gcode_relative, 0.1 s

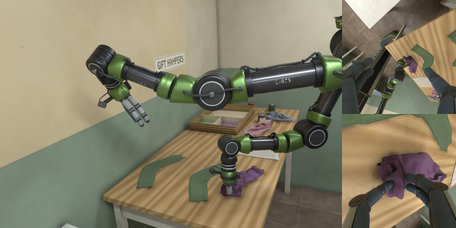R 492 17 818, 7 -53 -84, 11 -84 54, 23, tips 0 -20 146, 12 20 146, -12 21 146. L 716 330 1217, -42 -21 -88, 76 -62 -21, 100, tips 0 59 145, 12 -58 147, -12 -58 147. Base. Camera 163 1040 1500, 49 -82 -29, -87 -49 -8

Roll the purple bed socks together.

T1 G91 G1 X0.2 Y1.4 Z-1.0 A0.0 B0.0 C0.0 S14.7
T1 M100 (thumb) 0.0 1.5 0.0
T1 M100 (index) 0.0 -1.4 0.0
T1 M100 (middle) 0.0 -1.1 0.0
T2 G91 G1 X0.0 Y0.0 Z0.0 A0.0 B0.0 C0.0 S100.2
